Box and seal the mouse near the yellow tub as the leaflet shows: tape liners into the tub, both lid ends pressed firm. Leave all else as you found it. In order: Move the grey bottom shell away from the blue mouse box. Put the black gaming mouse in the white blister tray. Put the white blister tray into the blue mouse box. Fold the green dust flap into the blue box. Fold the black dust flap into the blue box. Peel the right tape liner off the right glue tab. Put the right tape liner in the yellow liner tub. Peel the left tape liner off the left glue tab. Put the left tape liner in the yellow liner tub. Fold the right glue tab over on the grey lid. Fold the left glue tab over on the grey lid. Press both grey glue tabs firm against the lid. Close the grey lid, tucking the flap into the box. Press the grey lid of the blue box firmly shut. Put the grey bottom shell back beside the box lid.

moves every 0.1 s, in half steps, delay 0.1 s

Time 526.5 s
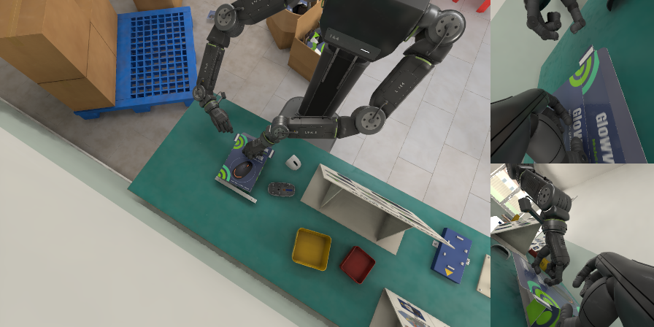C572 R484727363537571440536429439015t514520590i514559591m506537562r492534555l482532550e489670453 L508736339500594466600500501011t514477590i514443591m506463562r492466554l482467549e604678348

R511514504500514500500 L500510500499498498500r500500501
R514528507498526501500 L498516501t500501500i500499501
R517536507498532501500 L498520501500498496500t500501500
R519538507500534500500 L498522501
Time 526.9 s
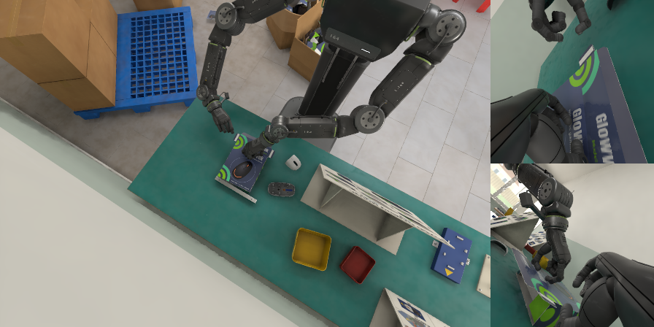C572 R486730364531571436531429437015t514520590i514559591m506537562r492534555l482532550e490671456 L508736339501594466600500502012t514478590i514444590m506463562r492466555l482467550e603678349

R518534500500536500500 L501526502i500497502
R520530495502536499500 L503530501t501501502i499496504
R519520489503536501500 L503534501
R518512482503534501500 L503538501499500498500t502502502i499495505
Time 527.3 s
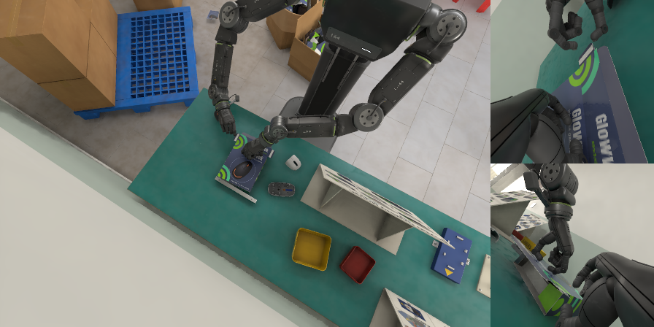C572 R488735363518571431517429432015t514520590i514559591m506537562r492534555l482532550e493676462 L507737339501594466600500502012t513478589i515444589m506463562r492466555l482467550e602677350

R516508479503532501500 L504542500
R513506481502528499500 L504546500t502502503i498494506
R508506485502518499500
R501504493 Lt503502504i498493507
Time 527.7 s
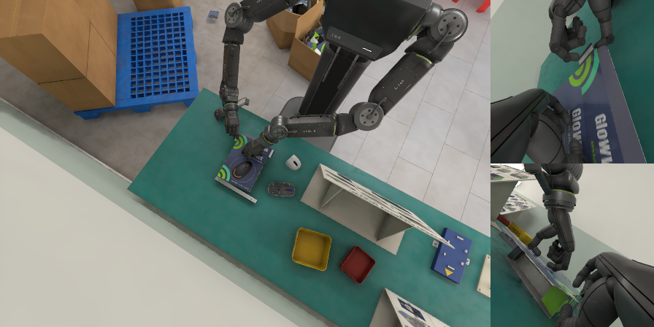C572 R491736361505572431505430428015t514520590i514559591m506537562r492534555l482532550e497681467 L507737339500594466600501502012t513478588i515444588m506463562r492466555l482467550e602678351

R493504499500496500500 L495504498500500500500
Lt504503504i498493507
Lt504504505i498492508
L499510498499500498500i498490506
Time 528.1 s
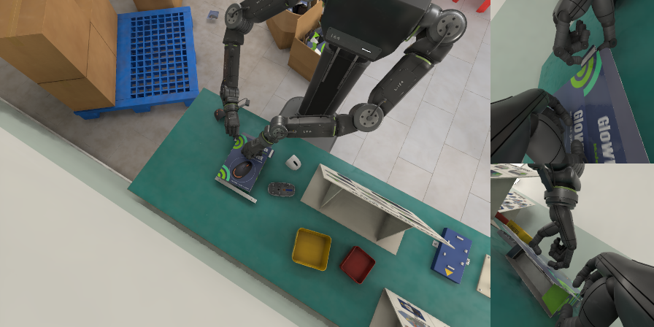C572 R491737360505572431505430428015t514520590i514559591m506537562r492534555l482532550e497682467 L506736339500594466600501502013t514479590i514445591m506463562r492466555l482467550e602678350

L504512498
L505512497i499490504
L505510497t503502502
Lt503502501i499490503
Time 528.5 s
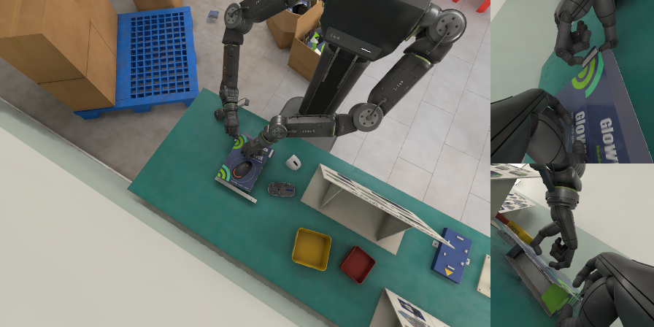C572 R491737361505572431506430428015t514520590i514559591m506537562r492534555l482532550e497681467 L506736339500594466600501502013t514479592i514443593m506463562r492466555l482467550e602677350

L505506497
hold
L504504500
L504502500t501501500i499494501
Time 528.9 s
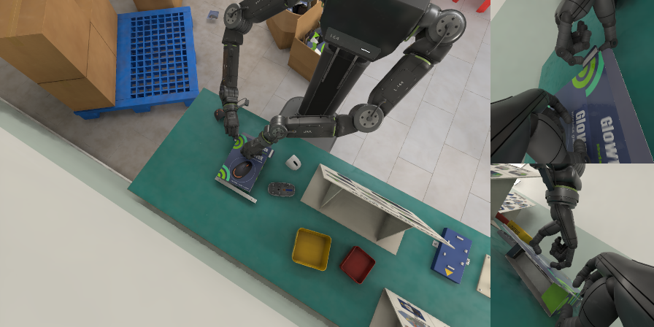C572 R490737360506572431506430428015t514520590i514559591m506537562r492534555l482532550e497681467 L506736339500594466600501502016t516480592i514439593m506463562r492466555l482467550e602677350

L504500500t500501500i499496501
Lt499501500i499498501
Li500499500
R503498501500502500500 L504504500t498499499i500501500
R505498502 L504506500i500502500e495492498
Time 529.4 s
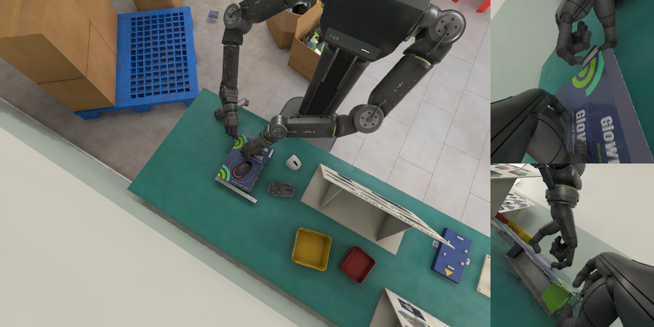C572 R490737360506572431506430428015t514520590i514559591m506537562r492534555l482532550e497681467 L506735338500594466600501502018t516481592i513437594m506463562r492466555l482467550e603677350

R505498502500504500500 L504510500t499498499i500503500e493488499
R506496499500504500500 L504512500i501504499e493488499
R504496500 Li501504499
Li501505500
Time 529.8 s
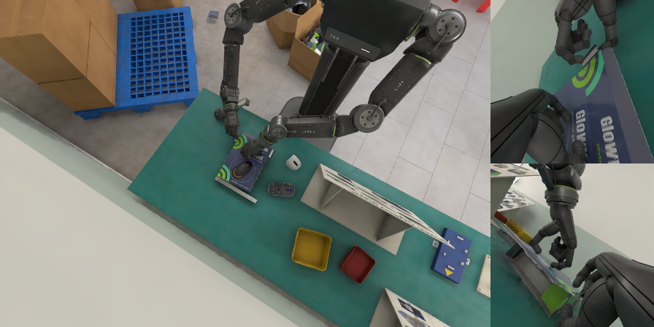C572 R491737361504572431504430428015t514520590i514559591m506537562r492534555l482532550e498682468 L506736338500594466600501502016t514479591i513438592m506463562r492466555l482467550e602676349

Lt500500499i501504500
Li500504500
Li500504500
Lt500500501
Li500503501
hold
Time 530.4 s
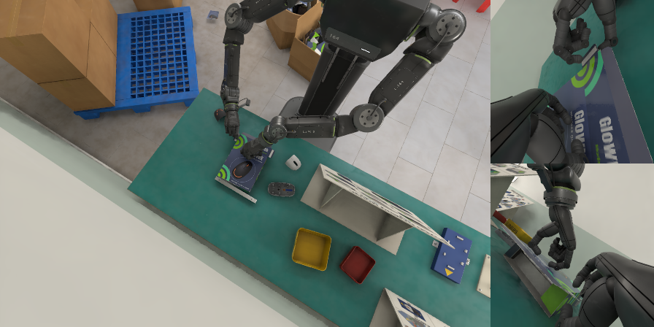C572 R491737361504572431504430428015t514520590i514559591m506537562r492534555l482532550e498682469 L506736338500594466600501502013t514479590i514443591m506463562r492466555l482467550e602676349

R506498499 Li500501502
hold
hold
R504498498 Lt501501501i500500502
Li500499502
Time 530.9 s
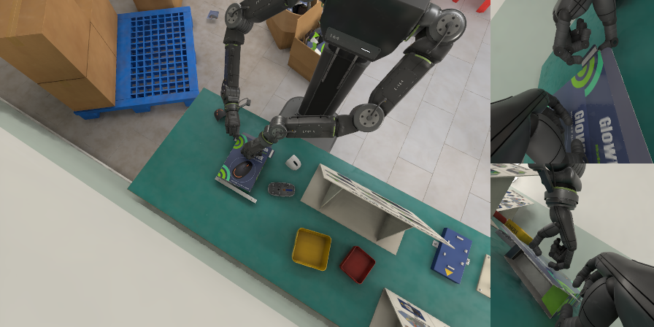C572 R491737360504572431504430428015t514520590i514559591m506537562r492534555l482532550e498682469 L506736339500594466600501502012t514478590i514444591m506463562r492466555l482467550e602676349

hold
Lt501502501
Rt500504500i500496500 Li499498502
R499502503501500502500t500505500
R499504503i500495500 Li499497502
Ri500495500
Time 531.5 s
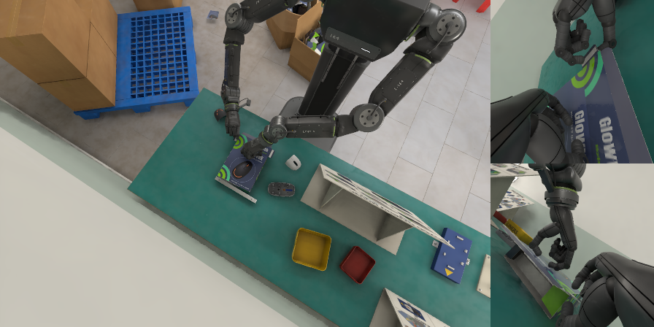C572 R491737360504572431504431428009t514524590i514555591m506537562r492534555l482532550e498682469 L506736339500594466600501502012t514479590i514444591m506463562r492466555l482467550e602676349

Ri500495500
Rt500502500i501495500 Li499497502
Rt500503500i500495500
Rt500503500i500495500 Li499496502
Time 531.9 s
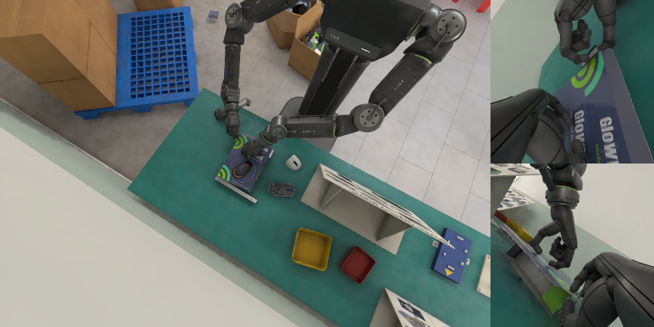C572 R491737361504572431504431428003t514527590i515549592m506537562r492534555l482532550e498682469 L506736339500594466600501502013t514479590i514443591m506463562r492466555l482467550e602676349

Rt500503500i501495500
Rt501502499i501497498 Lt500503501
Rt501509495i502491494m500500498r500500499l500501499 Li499496502
Rt502516489i503485488m500500497r500500497l501500498
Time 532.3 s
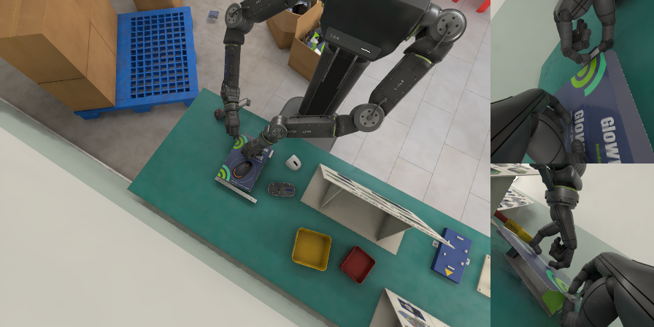C572 R491737361504572431504431428001t515528590i516546591m506537562r492534555l482533550e498682469 L506736339500594466600501502014t514479590i514443591m506463562r492466555l482467550e602676349

Rt503519487i504483487l501500498 Lt501502501i499495503
Rt502517489i503484489m500500497r500500498l501500498
R501502502t503518489i503485493r500500498l500500498
Rt503518488i502487496m500500497r500500498l500500498
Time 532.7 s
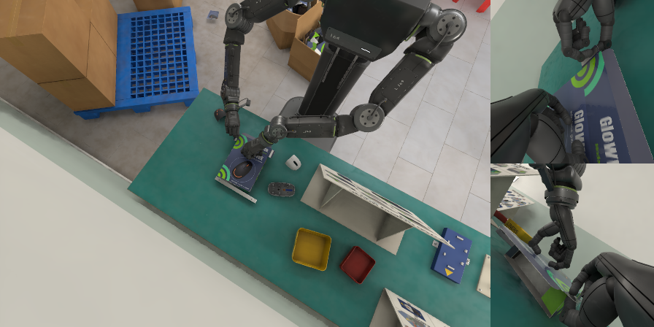C572 R491737361504572431504431428000t515530590i517541586m506537558r492534552l483533547e498682468 L507736339500594466600501502014t514480590i514443591m506463562r492466555l482467550e602676349

Rt503519486i502489497r500500498l500500498 Lt501501501
Rt503520485i501491498m500500497r500500498l500500498
Li499495503
Rt503520483m500500498r500501498l500501499
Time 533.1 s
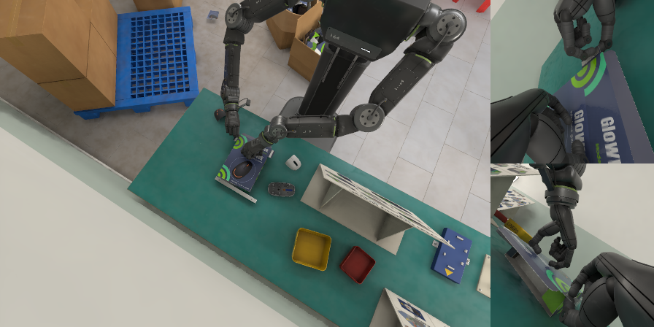C572 R491737361504572431504431428000t515530591i517539586m506537555r492534550l482533545e498682469 L507736339500594466600501502014t514480590i514443591m506463562r492466555l482467550e602676349

hold
Ri501493500m500501499l500501499 Li499494503
R500500496 L504512498t501500501
R496500491r499501499l500501499 L504518498
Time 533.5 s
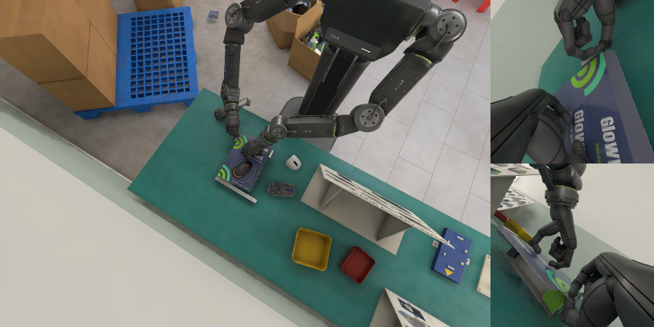C572 R491737361504572431504431428000t515530591i517539586m506537553r492535548l482534544e498682469 L507736339500594466600501502014t514480591i514443591m506463562r492466555l482467550e602676349

R493498486t504520482i501494500 L504520498
R491498480
R489498477t503521482i500496503r500501499
R486500476i500498505
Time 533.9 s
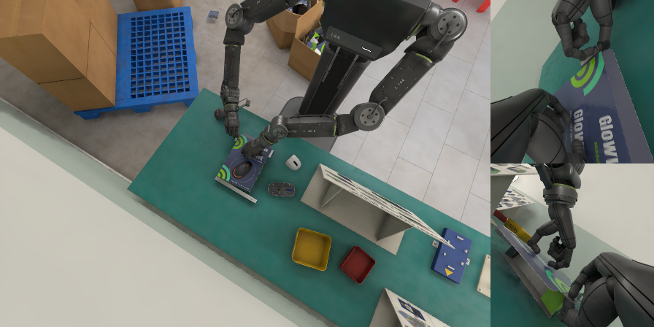C572 R491737359504572431504431428000t516530591i518535583m506538553r491536547l482535543e498682466 L507736339499594466600501502014t514478590i514441591m506463562r492466555l482467550e602676349

R488498479t502521481i498502508
R490496483i498505510
Ri498507512 Li499496504
Rt501520486i500498503 Lt501502502
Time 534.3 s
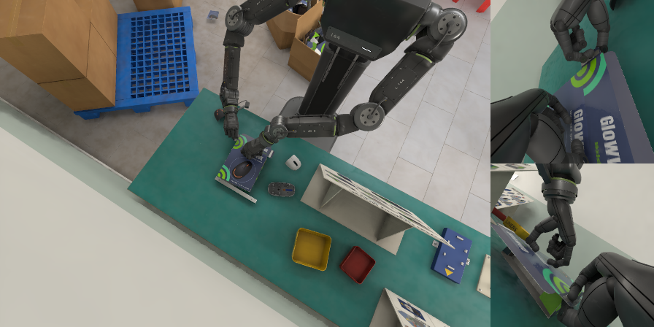C572 R490737358503572431504431428000t517529591i519533581m506538553r491536547l482535543e498683465 L507736339499594466600501502014t514479590i514441591m506463562r492466555l482467550e602676349

hold
Li499496504
R499502498500500500500 Li499496504
R500500500t501520484i499501505
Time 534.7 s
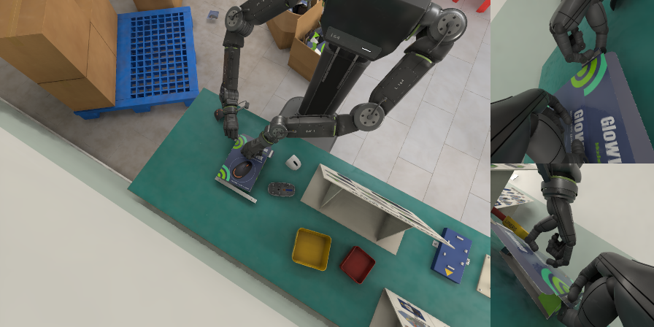C572 R489737357503572431504431428000t517529591i519531580m506538553r491536547l482535543e498683465 L506736339499594466600501502014t514479590i514442591m506463562r492466555l482467550e602676349

hold
hold
hold
R500500500500500500500
hold
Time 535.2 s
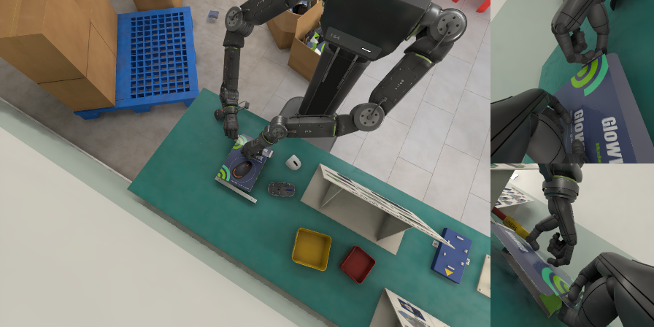C572 R489738358503572431504431428000t517530591i519532580m506538553r491536547l482535543e498683465 L506736339499594466600501502014t514479590i514442591m506463562r492466555l482467550e602676349

hold
Lt501500502
Rt502519486i500499502
Rt501509495
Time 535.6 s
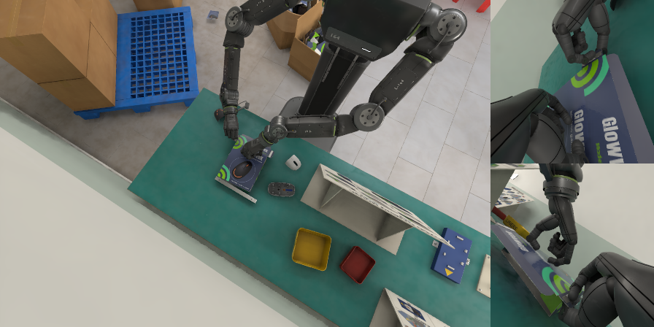C572 R489738358503573431504431428000t516531591i519532580m506538553r491536547l482535543e498683465 L506736339499594466600501502014t514479590i514442591m506463562r492466555l482467550e602676349

Rt500499500i500499500
Ri500500501
Rt500499499i500501501
Rt500499499i499502502
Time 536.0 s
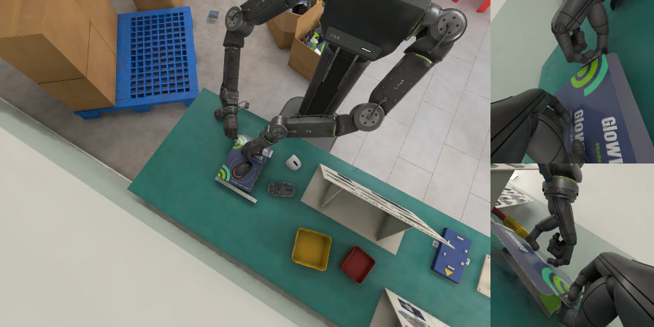C572 R489738358503572431504431428000t517528592i519532580m506538553r491536547l482535543e498683465 L506736339499594466600501502014t514479590i514442591m506463562r492466555l482467550e602676349

Rt500497499i499504502 Lt501500501i499495504
Rt499493499i497517508m500500503r500500501l500498502
Rt498490500i497524510m500500505r500498505l500498505
Rt498493499i496521508m500500505r500499504
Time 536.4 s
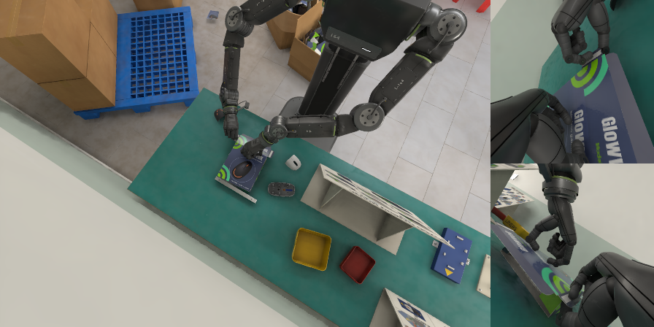C572 R489738358503572431504431428001t516525591i518538584m506538554r491536547l482534543e498683465 L506736339499594466600501502014t514479590i514442591m506463562r492466555l482467550e602676349

Rt499500499i498508503m499500505r500499505l501500502 Lt501499501
R501498497500496500500t499505499i499500501m499499504r500499504l501500501
R502494499498490501500t500505499m500499503l501500501 Li499495505
R503492501497484499500t500503500r500500502
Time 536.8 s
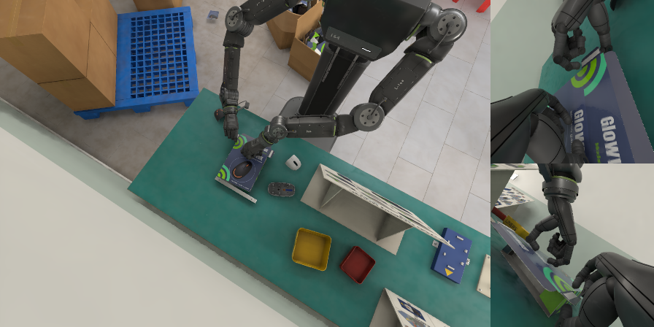C572 R489738358504572431504431428013t514521590i514556591m505537561r492534553l482533547e498683465 L506736339499594466600501502014t514479590i514442591m506463562r492466555l482467550e602676349

R505494506497482499500i500499500m500500501l500500502
R507498510497478499500r500500501
R508502512500476500500
R508500507500472500500
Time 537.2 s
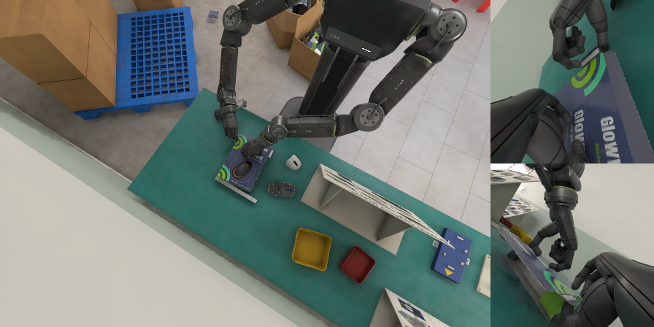C572 R491737359512571431512430430009t514524590i514555592m505536562r492534555l482533550e495679462 L506736339499594466600502502014t514479590i514443591m506463562r492466555l482467550e602676349

R505500502500464500500 Li499494505
R505500497500458500500
R504500494500454500500 Li499494504
R502500495502462499500
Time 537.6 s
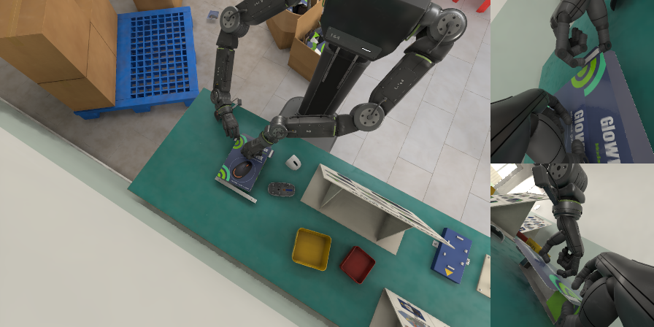C572 R492737359523571433524429434009t514524590i514555592m505536562r492534556l482533550e493677457 L506736339499594466600502502014t514479590i514443592m506463562r492466555l482467550e602676349

hold
Li499493504
hold
hold
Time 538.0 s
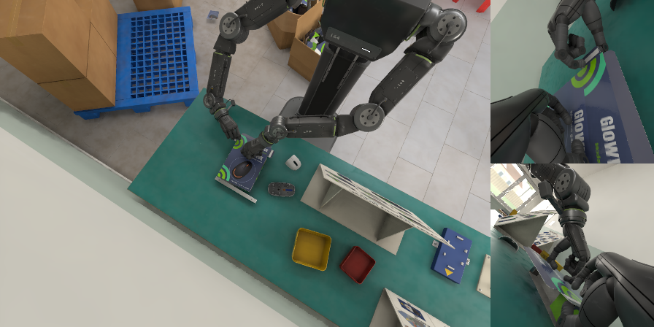C572 R492737359534571438535429438009t514524590i514555592m505536562r492534556l482533550e493676450 L506736339499594466600502502014t514479590i514442591m506463562r492466555l482467550e602676349

hold
hold
R499500498 Li499494505
R499502498
hold
hold
R499500498
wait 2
R499498498t500503500i500497500 Li499493505
R497496499t500504500i501495500
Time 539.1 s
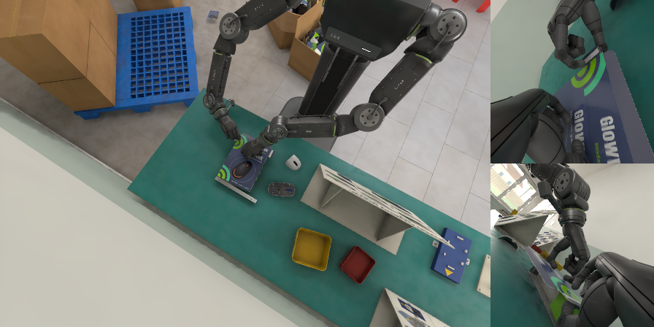C572 R492737359534571438535430438009t514524590i514555592m505536562r492534556l482533550e493676449 L506736339499594466600502502013t514479590i514442591m506463562r492466555l482467550e602676349

Rt500504500i501495500
Ri501495500
R500500500t500502500i500495500
Rt500502500i500495500
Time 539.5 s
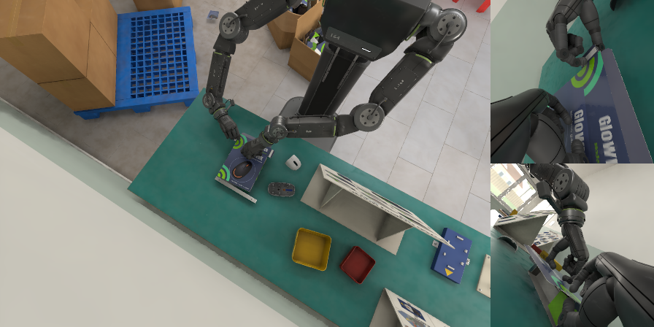C572 R492736359534571438535430438002t515528591i516549592m505537562r492534556l482533550e493676450 L506736339499594466600502502013t514479590i514442591m506463562r492466555l482467550e602676349

Rt500503500i500495500
Rt500504500i501496500
Rt500501499i500499499
Rt501503497i501496497m500500499r500500499l500500499
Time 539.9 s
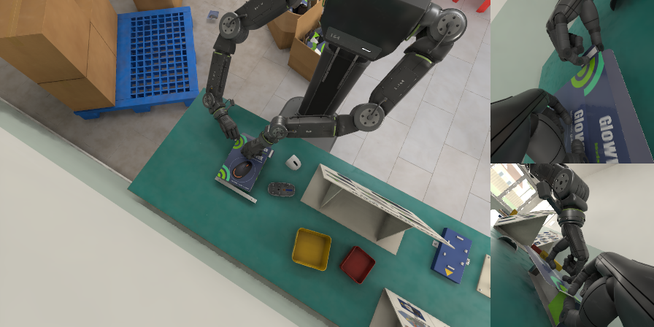C572 R492736359534571438535430438000t514530591i516545592m505536562r492534556l482533550e493676450 L506736339499594466600502502013t514479590i514442591m506463562r492466555l482467550e602676349

Rt501507496i501493495m500500497r500500497l501500498
Rt501508496i502492495
Rt501508496m500500497l501501498
Rm500500497r500500498l501500498
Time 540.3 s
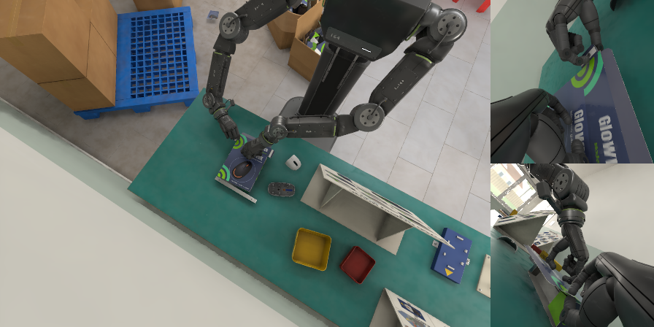C572 R492736359534571438535429438000t515531590i516544591m505537559r492534553l483533548e493676450 L506736339499594466600502502013t514479590i514442591m506463562r492466555l482467550e602676349

Rr500500498l500500498
Rm500500497r500500498l500500498
R495502503
R487502506m500500498r500500498l500501498
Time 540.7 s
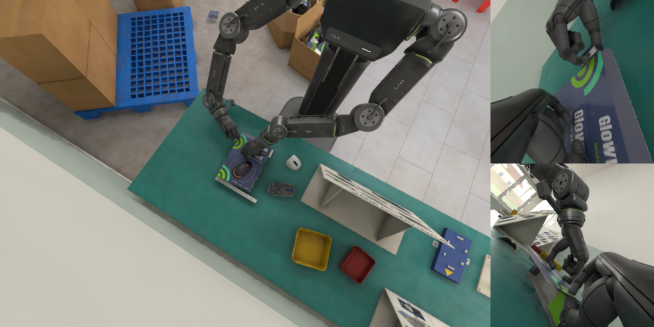C572 R492736359534571438535429438000t515531590i516544591m505537555r492534551l482533545e493676450 L506736339499594466600502502013t514479590i514442591m506463562r492466555l482467550e602676349

R484500508m500500498r500500498
Li499493505
Lt501501501
Ri502490494m500501499r500501499l500501499
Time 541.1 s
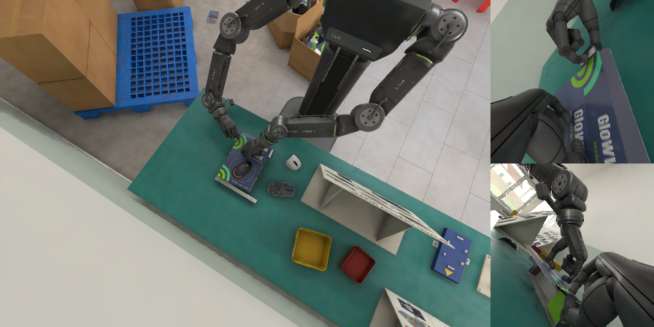C572 R491736360534571438535429438000t515532590i516546592m505537554r492534549l482534544e493676449 L507736339499594466600502502013t514478590i514441592m506463562r492466555l482467550e602676349

hold
Li499494505
Lt501502501
R488502508t500505497r500501499
R485502510
